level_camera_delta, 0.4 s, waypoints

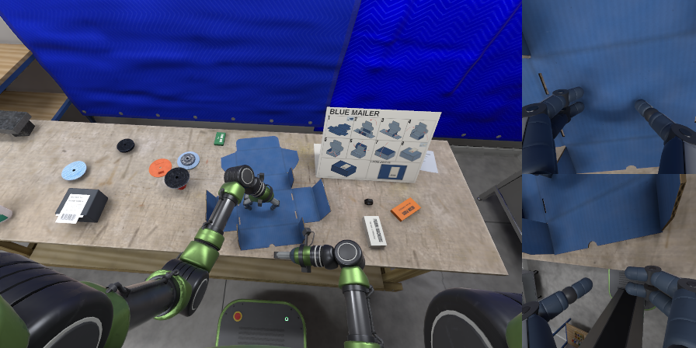R 90 848 209, -38 90 21, 92 39 3, 40, tips 0 -29 130, 12 28 130, -12 28 131. L 0 874 409, -1 100 5, 99 1 -12, 71, tips 0 45 144, 12 -43 145, -12 -42 145. Base. Head 3 57. Camera 1792, 0 84 54, 100 0 0

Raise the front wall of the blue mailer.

R500500501500500500501t500500500i500500500m500500500 L498512498500517501502t500500501i500500500m500498501 B500500500
